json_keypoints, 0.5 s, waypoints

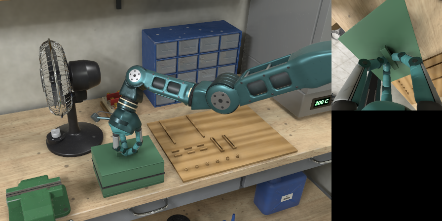R 626 145 111, 1 -4 -100, -6 -100 4, 6, tips 0 -6 151, 19 11 152, -5 3 150. Base. Camera 12 836 833, 48 -70 -53, -82 -57 2
{"arm": {"points": [624.9, 149.9, 230.5, 626.5, 158.0, 110.1, 624.8, 132.3, 111.1], "thumb": [0.0, -5.9, 150.9], "index": [18.6, 10.7, 152.4], "middle": [-5.3, 3.1, 149.9]}, "base": [0.0, 0.0, 0.000]}

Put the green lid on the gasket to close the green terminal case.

{"arm": {"points": [624.4, 149.3, 226.1, 627.0, 165.6, 105.4, 624.2, 123.1, 107.1], "thumb": [0.0, 16.9, 134.7], "index": [-15.0, -9.1, 127.9], "middle": [21.5, -12.1, 126.4]}, "base": [0.3, 0.0, 0.001]}
